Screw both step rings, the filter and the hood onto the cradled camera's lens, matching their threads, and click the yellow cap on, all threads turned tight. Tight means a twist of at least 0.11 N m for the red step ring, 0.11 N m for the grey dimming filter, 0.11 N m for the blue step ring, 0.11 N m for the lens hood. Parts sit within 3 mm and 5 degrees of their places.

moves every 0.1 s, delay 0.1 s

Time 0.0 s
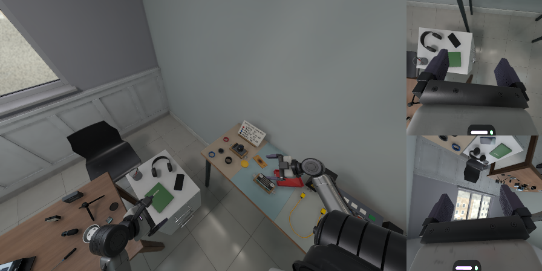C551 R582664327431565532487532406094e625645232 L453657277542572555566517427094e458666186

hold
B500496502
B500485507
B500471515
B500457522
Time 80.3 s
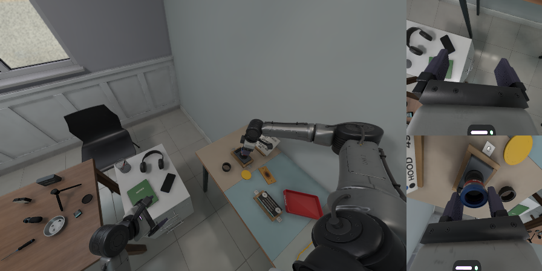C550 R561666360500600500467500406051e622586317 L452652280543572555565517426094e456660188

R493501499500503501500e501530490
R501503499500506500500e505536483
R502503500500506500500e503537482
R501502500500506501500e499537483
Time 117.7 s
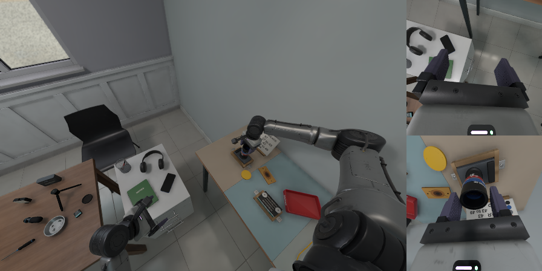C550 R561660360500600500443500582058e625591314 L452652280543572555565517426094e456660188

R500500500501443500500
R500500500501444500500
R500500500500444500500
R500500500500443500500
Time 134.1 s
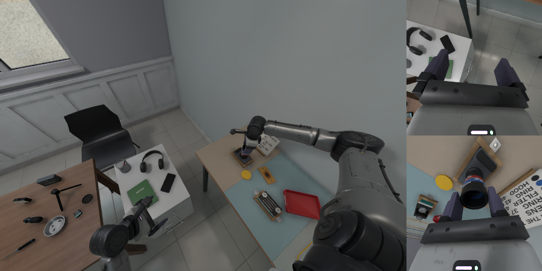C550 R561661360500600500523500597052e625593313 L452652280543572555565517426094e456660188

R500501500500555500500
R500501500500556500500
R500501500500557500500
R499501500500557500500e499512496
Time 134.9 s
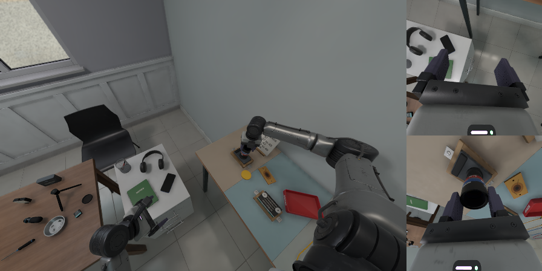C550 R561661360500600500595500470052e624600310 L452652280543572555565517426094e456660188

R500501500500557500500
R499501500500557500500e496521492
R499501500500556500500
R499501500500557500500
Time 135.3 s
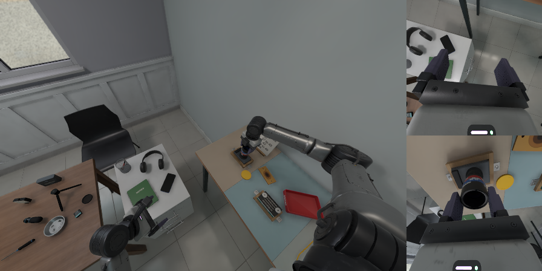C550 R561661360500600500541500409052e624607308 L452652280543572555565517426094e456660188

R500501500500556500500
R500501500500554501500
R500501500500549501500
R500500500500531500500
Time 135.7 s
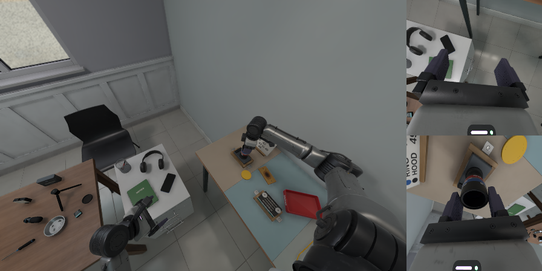C550 R561661360500600500463500407052e621616304 L452652280543572555565517426094e456660188

hold
R500500500
hold
R500500500500501500511
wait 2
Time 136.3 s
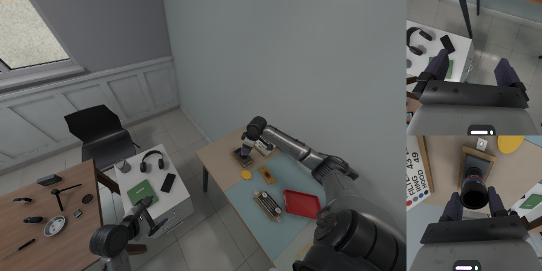C550 R561661360500600500448500415052e620619303 L452652280543572555565517426094e456660188

hold
hold
R500500500500501500500
R500499500500501500510
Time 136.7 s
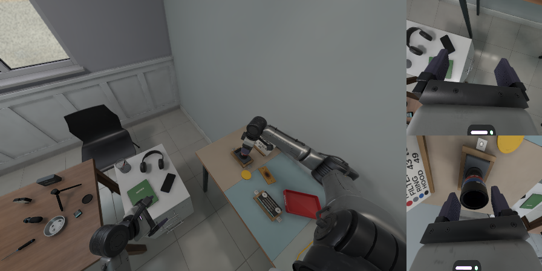C550 R561661360500600500447500415063e620619303 L452652280543572555565517426094e456660188

R500492499
R500483497500498500500e501499500
R501470486500488500500e509492498
R501464472500476500500
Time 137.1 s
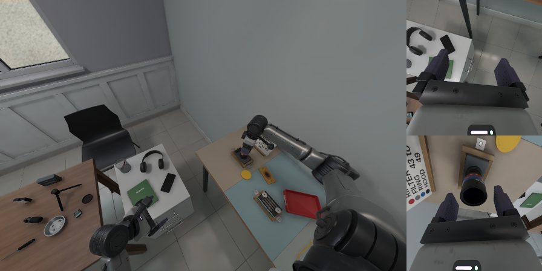C550 R561657360500600500447500415073e620618303 L452652280543572555565517426094e456660188

R501484458500462500500
R501513449500451499500
R501538451499446499500
R500550462499445500500
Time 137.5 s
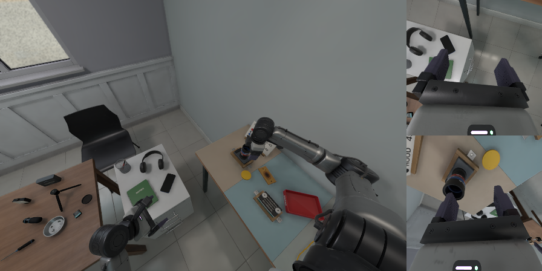C550 R562651343500600501497501400073e629613297 L452652280543572555565517426094e456660188

R500554477500445501500e507494494
R500553488500445500500
R501542496500449500500
R500529501500455500500
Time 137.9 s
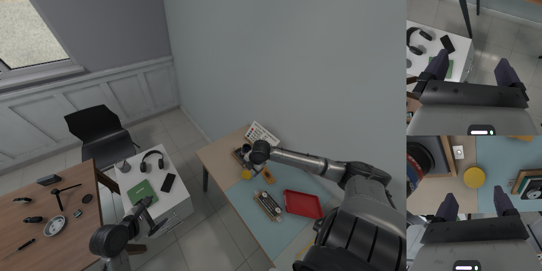C550 R562674332500600500570500429073e632611294 L452652280543572555565517426094e456660188

R500516502500469500500
R500507502500484500500
R500501500500494500500
hold
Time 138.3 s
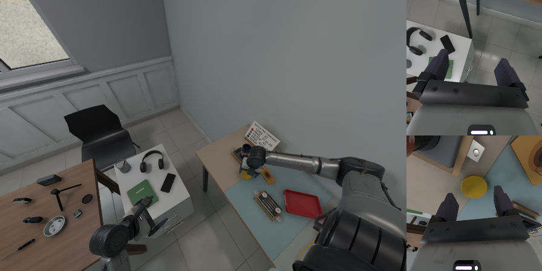C550 R562682332500600500595500469073e631610297 L452652280543572555565517426094e456660188

hold
R500500500
R500501500500500500494
R500502500
R500504501
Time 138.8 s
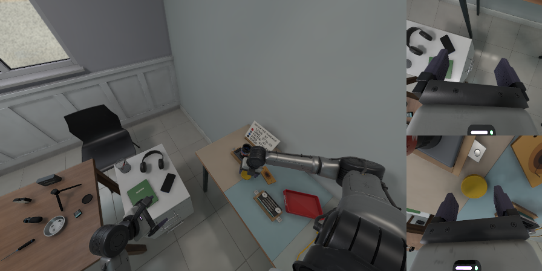C550 R562682332500600500596500471073e631609297 L452652280543572555565517426094e456660188

R500508501500500500494
R500512500
R500514499
R500513499
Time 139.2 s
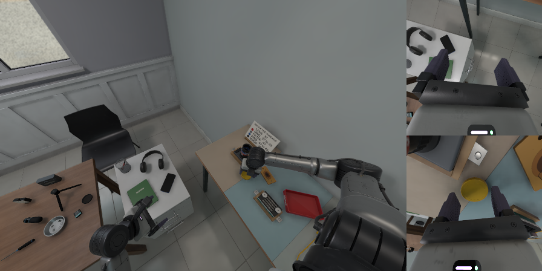C550 R562685333500600500596500471064e630612297 L452652280543572555565517426094e456660188

R500510500
R500506500
R500503500
hold
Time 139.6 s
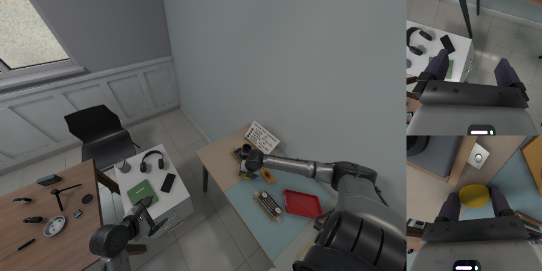C550 R562690332500600500596500471064e629615296 L452652280543572555565517426094e456660188

hold
R500500501500501500494
hold
R500500500
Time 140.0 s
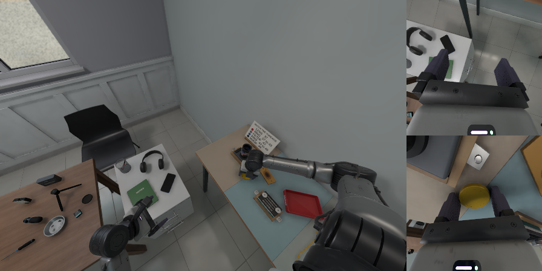C550 R562690333500600500595500470064e629615295 L452652280543572555565517426094e456660188

hold
hold
R500500500500500500494
hold
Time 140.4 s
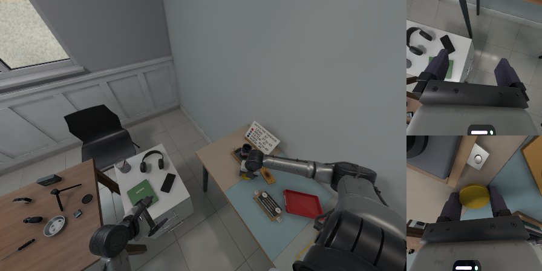C550 R562690333500600500595500470057e629615295 L452652280543572555565517426094e456660188

hold
hold
R500500500500499500494
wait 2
R500493499
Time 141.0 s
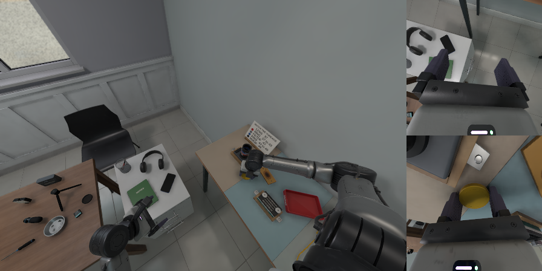C550 R562690332500600500596500471056e629615295 L452652280543572555565517426094e456660188

R500483498
R500467499
R500453502
R500445509
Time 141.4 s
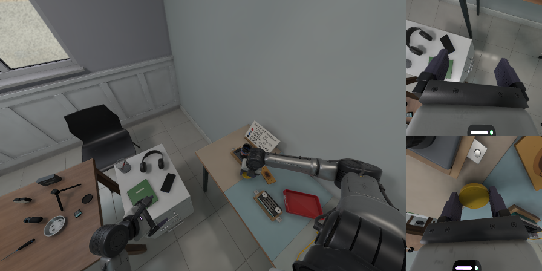C550 R562683332500600500596500471056e631610297 L452652280543572555565517426094e456660188

R500445517
R500451527
R499459536
R499471541e490477520
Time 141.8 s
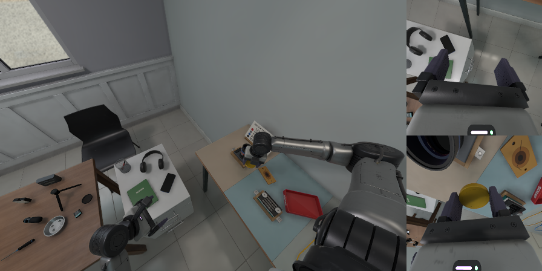C550 R562660339500600500596500471056e633594304 L452652280543572555565517426094e456660188

R500481541e487488518
R500491536e489506510
R499499527
R499504517
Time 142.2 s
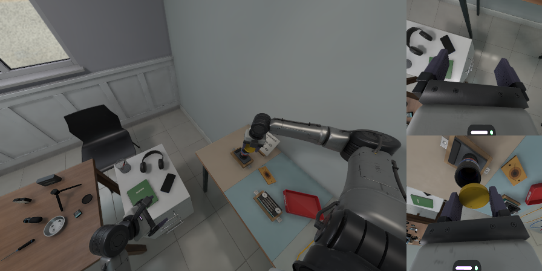C550 R562651356500600500596500471056e628589311 L452652280543572555565517426094e456660188

R499503508
R500502502
hold
hold
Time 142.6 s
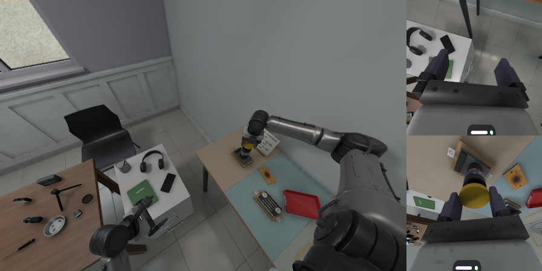C550 R561652360500600500596500471056e626594312 L452652280543572555565517426094e456660188

R500501500
R500504500
R500508500
R500512500
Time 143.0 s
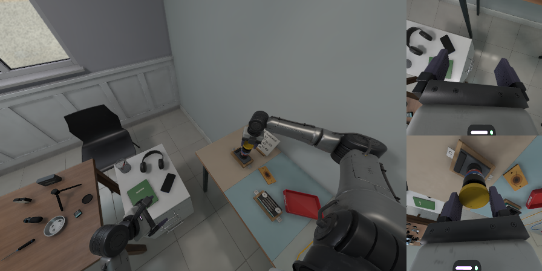C550 R561653360500600500596500471056e626594311 L452652280543572555565517426094e456660188

R500514500
R500510500
R500505500
R500504500
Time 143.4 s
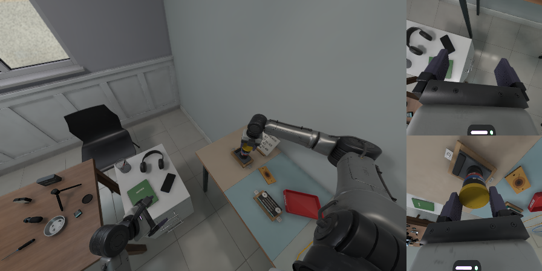C550 R561658360500600500596500471056e625598311 L452652280543572555565517426094e456660188

R500507500
R500509500
R500514500
R500516499
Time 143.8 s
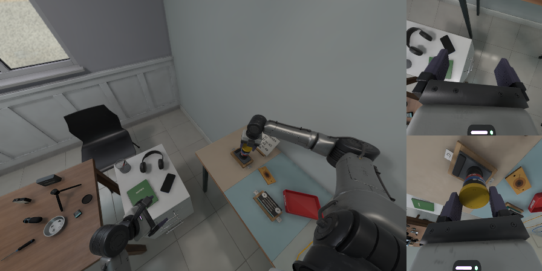C550 R561659360500600500596500471056e625599311 L452652280543572555565517426094e456660188

R500517499
R500516499500501500500
R500514499
R500508499
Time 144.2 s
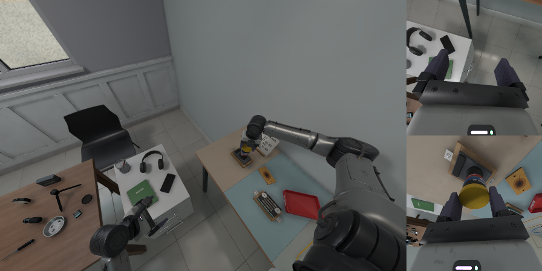C550 R561659360500600500596500471056e624599311 L452653280543572555565517426094e456660188

R500503499
R500500499
R500498500
R500497500
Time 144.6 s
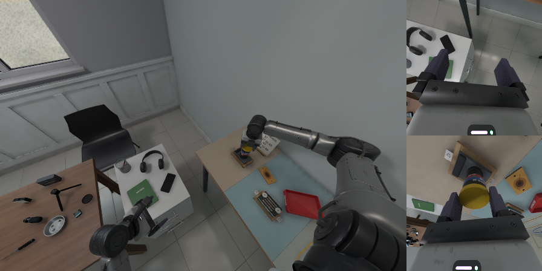C550 R561659360500600500596500470056e625599311 L452652280543572555565517426094e456660188

hold
hold
hold
R500500500500500500510
R500501500500500500514
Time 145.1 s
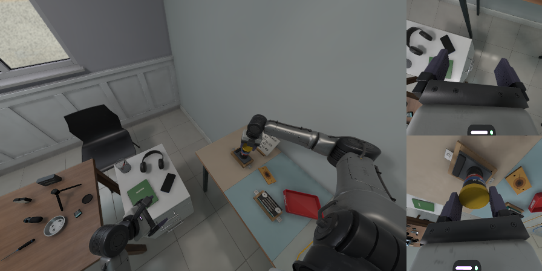C550 R561658360500600500596500470056e625598311 L452652280543572555565517426094e456660188

hold
R500500500
R500500500
hold
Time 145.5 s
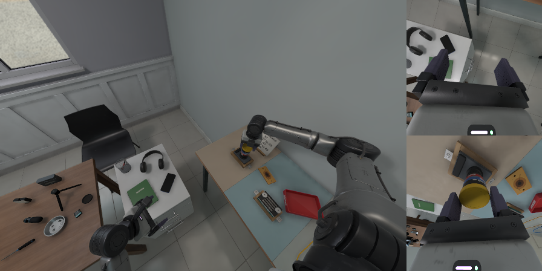C550 R561659360500600500596500470064e625599311 L452652280543572555565517426094e456660188

hold
R500500500500500500524
R500495500
R500488499
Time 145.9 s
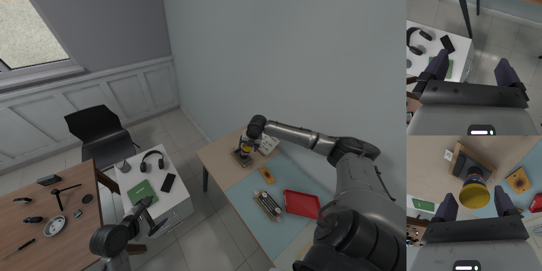C550 R561659360500600500596500470079e625599311 L452652280543572555565517426094e456660188

R501476496503500500500
R501468493507500500500e513462500
R500472491510500500500e513473495
R498480490512500500500e512500487
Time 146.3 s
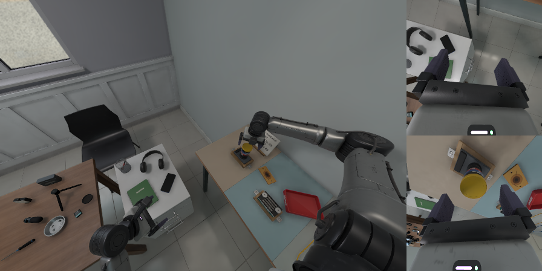C550 R562650359500600505595501470094e628589311 L452652280543572555565517426094e456660188

R499485489513500501500
R501485490513500501500
R501484486517500500500
R500481480524500499500
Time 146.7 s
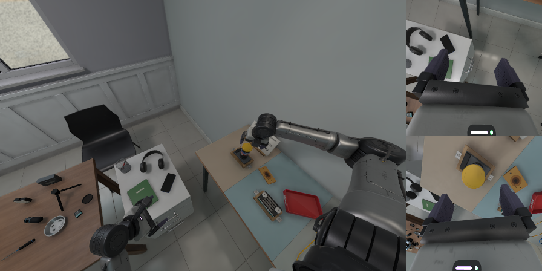C550 R561642354499597524596508471094e633593304 L452652280543572555565517426094e456660188

R500484478527500500500
R501488483525500500500
R500492490519500500500
R499496496510500500500
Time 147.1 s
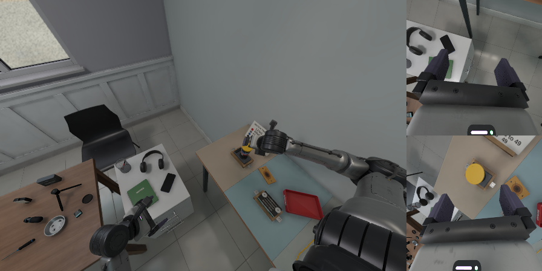C550 R562635346500583556596517476094e638603291 L452653280543572555565517426094e456660188

R500499499504500500500
hold
hold
hold
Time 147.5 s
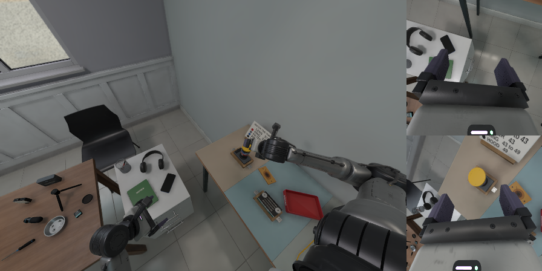C550 R562634345500577564596519478094e639605288 L452652280543572555565517426094e456660188

hold
hold
hold
hold
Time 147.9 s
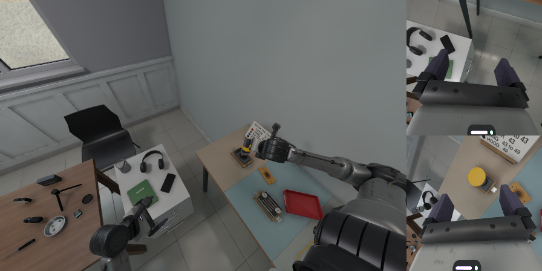C550 R562634345500577564596519478094e638605288 L452652280543572555565517426094e456660188

hold
hold
hold
hold
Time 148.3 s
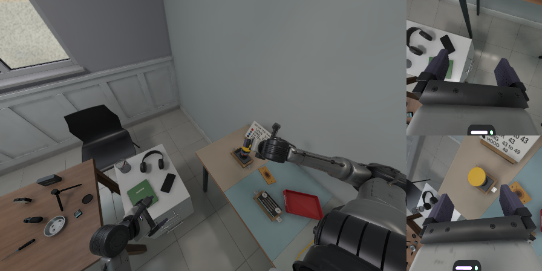C550 R562634345500577564596519478094e638605289 L452652280543572555565517426094e456660188

done
